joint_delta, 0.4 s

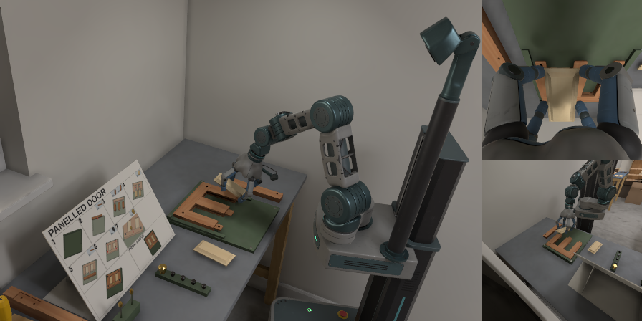R joints -67 112 19 116 -11 28 -66, 464 -107 905, 33 -9 -94, 85 47 25, 85, tips 0 -52 157, 53 0 157, 0 52 157, -53 0 157. Torso joints 577. Base. Camera 418 1279 1850, 3 -86 -51, -99 -9 10

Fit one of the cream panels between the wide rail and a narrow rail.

R514462530515598608460485t500507499i488500498m500488498r512500498 B500500500
